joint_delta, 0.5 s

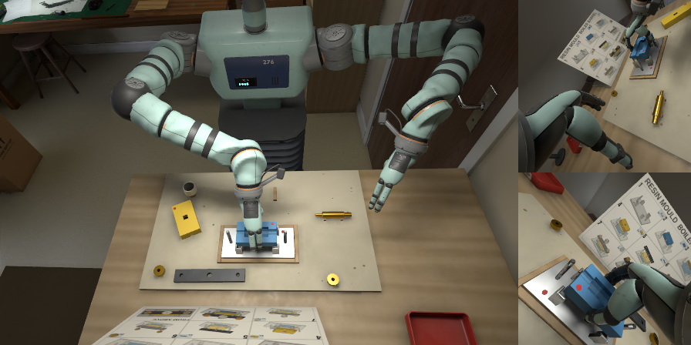R joints 111 35 -99 92 88 -75 111, 570 1 958, 0 -1 -100, 100 1 0, 49, tips 13 8 105, 20 70 105, 6 70 105. L joints 91 96 -75 113 115 -59 25, 505 300 1046, 0 0 -100, -86 50 0, 81, tips 13 10 103, 20 -89 104, 5 -90 105. Torso joints 222. Base. Camera 907 63 1683, -59 -7 -81, -2 100 -7

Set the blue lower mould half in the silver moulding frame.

R492493492498486508508485t502541487i498479496m499478494 L501500500500501499500500t500500500i500500500 B500500500
